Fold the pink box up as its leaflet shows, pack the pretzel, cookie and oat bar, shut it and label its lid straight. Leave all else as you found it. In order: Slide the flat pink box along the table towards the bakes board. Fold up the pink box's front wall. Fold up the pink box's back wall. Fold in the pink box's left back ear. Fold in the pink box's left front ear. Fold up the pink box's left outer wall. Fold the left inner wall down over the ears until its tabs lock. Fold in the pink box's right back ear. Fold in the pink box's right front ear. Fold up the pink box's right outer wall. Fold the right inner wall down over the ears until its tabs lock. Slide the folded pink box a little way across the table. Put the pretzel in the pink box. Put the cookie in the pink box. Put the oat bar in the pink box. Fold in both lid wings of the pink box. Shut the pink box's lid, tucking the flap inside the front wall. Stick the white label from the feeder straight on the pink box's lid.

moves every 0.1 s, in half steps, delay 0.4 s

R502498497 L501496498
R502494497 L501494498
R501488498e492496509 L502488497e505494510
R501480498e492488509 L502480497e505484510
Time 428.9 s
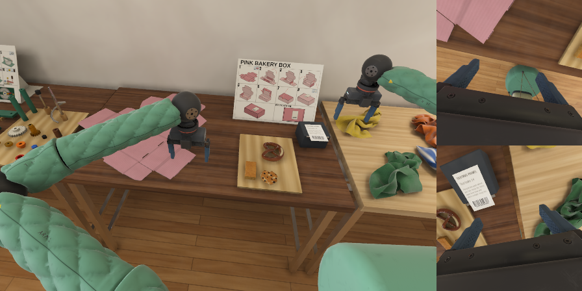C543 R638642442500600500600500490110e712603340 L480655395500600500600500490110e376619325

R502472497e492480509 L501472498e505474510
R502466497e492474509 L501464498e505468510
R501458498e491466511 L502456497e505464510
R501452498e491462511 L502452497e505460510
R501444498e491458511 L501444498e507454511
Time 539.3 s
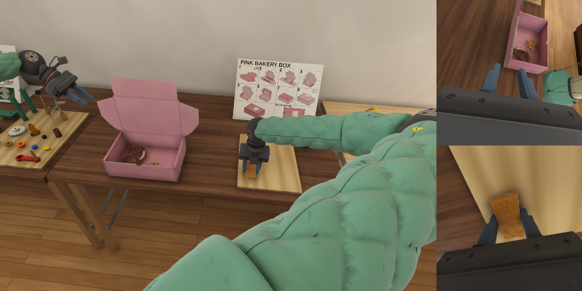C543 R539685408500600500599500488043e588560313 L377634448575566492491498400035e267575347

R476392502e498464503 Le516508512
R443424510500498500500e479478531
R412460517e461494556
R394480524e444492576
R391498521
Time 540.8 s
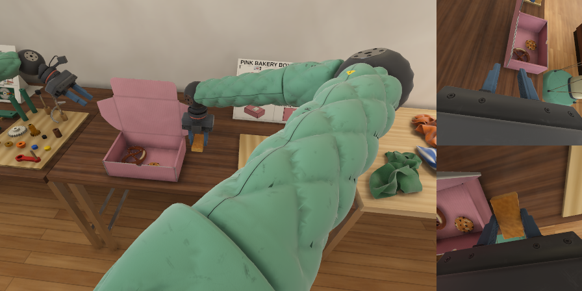C543 R483660420500600500600500490043e566549337 L377634448575566492491498400035e267574347

R438498509
R483496501
hold
hold
hold
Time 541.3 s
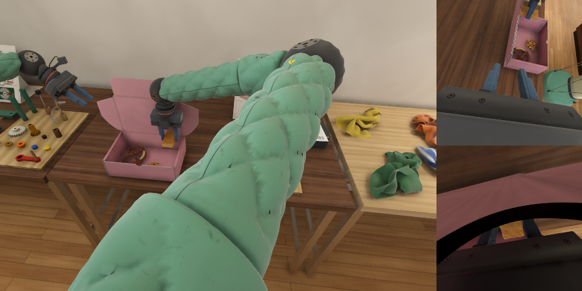C543 R455661426500600500600500492043e546551352 L377634448575566492491498400035e267575347

hold
R500498500
R500498500
hold
hold
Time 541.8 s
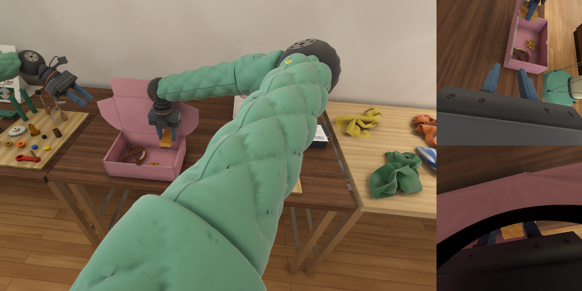C543 R455661426500600501600500492043e545551353 L377633448575566492491498400035e266575347

R502536497
R502576497
R502594497e465568519
R502590501500500500500e465564516
R501572498e468556514
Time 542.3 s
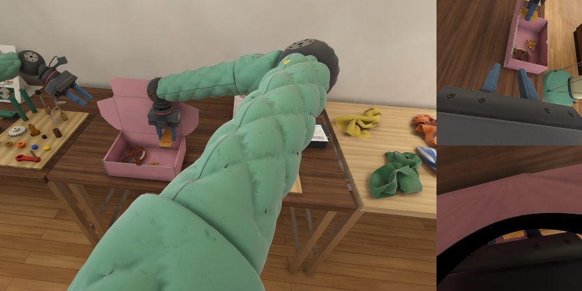C543 R454661426500600501600500492043e544551353 L377634448575566492491498400035e266575347

R500550496e476544509
R502528497e479532508
R504512498500500500512
hold
R501500498
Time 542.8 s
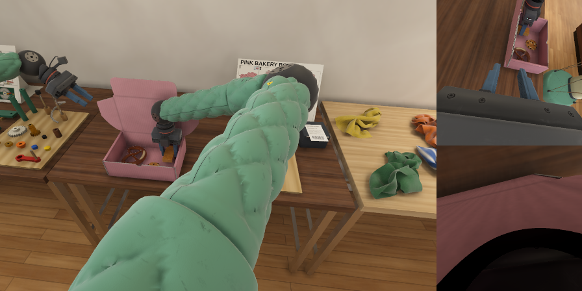C543 R454685426500600500600500492043e540564355 L377634448575566492491498400035e267575347

hold
hold
hold
hold
hold
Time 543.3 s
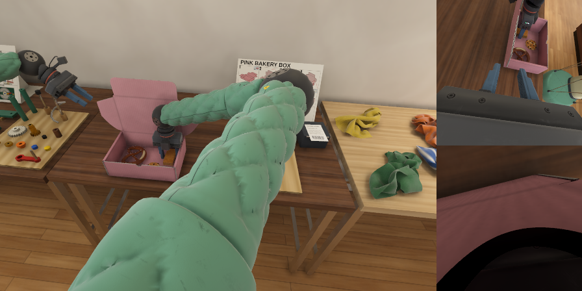C543 R454688426500600500600500492055e538567356 L377634448575566492491498400035e267575347

R504496498
hold
R502496497
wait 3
R502458497502500501497
R501418498502498501495e508464498
R500400500508486507500e522456490
R501402498512472512500e535466481 Le516508512
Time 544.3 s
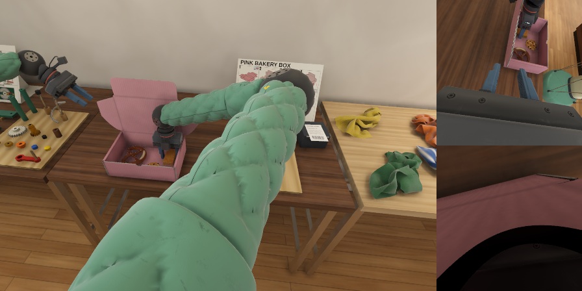C543 R454688426500600500600500492055e539567356 L377634448575566492491498400035e267575347

R513404494518460516500e557476467
R522410487524454519496e573482453 Le518510516
R537418478524450522500e587488438
R548430471524450522497e590500429
R556432466524448522500e594512419
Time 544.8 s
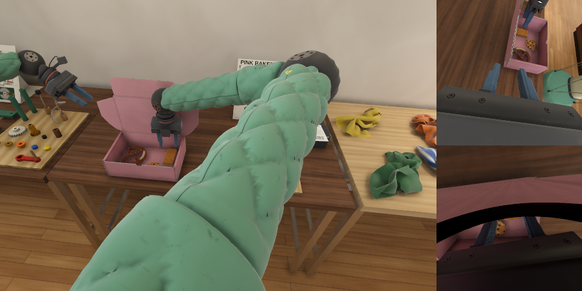C543 R455666426494600506600506506050e546556352 L377634448575566492491498400035e266575347

R557436464524450522500e585520418
R561440474523450523500e574524421
R566446484524450522496
R564454513524450522500
R559472538523450521497
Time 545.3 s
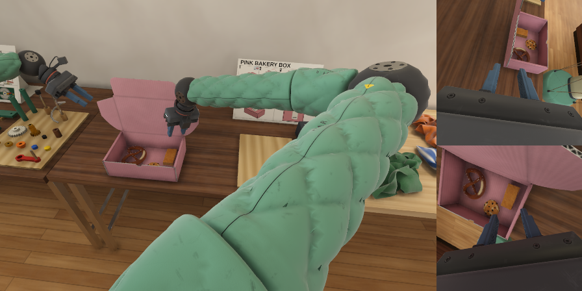C543 R467644419465591521580517557043e577552327 L377633448575566492491498400035e266575347

R552484557523452521500
R547490566523452521500e478564524
R546492568525450520500
R545490565525452520500
R531492542517466515500
